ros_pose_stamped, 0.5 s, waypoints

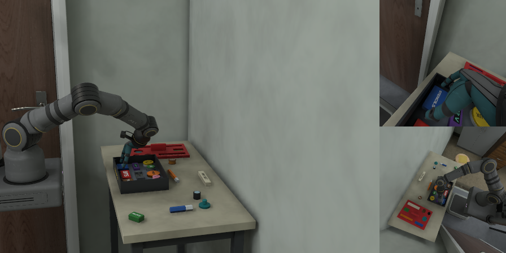R 410 164 40, -41 -4 -91, -1 100 -4, 42, tips 13 0 105, 13 72 106, 5 38 53. Base. Camera 222 -1632 703, 24 93 -28, 97 -24 1
pose: {position: {x: 0.4101, y: 0.1638, z: 0.0400}, orientation: {x: -0.001, y: -0.978, z: 0.021, w: 0.209}}
gripper: {position: 0.0419}
thumb: {thumb_x: 0.0127, thumb_y: 0.0002, thumb_z: 0.1048}
index: {index_x: 0.0130, index_y: 0.0719, index_z: 0.1060}
middle: {middle_x: 0.0055, middle_y: 0.0375, middle_z: 0.0527}
base: {forward: 0.0000, left: 0.0000, turn_left: 0.000}

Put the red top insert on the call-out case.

pose: {position: {x: 0.4388, y: 0.1957, z: 0.0968}, orientation: {x: -0.128, y: -0.973, z: -0.006, w: 0.192}}
thumb: {thumb_x: 0.0128, thumb_y: 0.0016, thumb_z: 0.1048}
index: {index_x: 0.0130, index_y: 0.0774, index_z: 0.1050}
middle: {middle_x: 0.0055, middle_y: 0.0359, middle_z: 0.0595}
base: {forward: -0.0001, left: -0.0001, turn_left: 0.000}
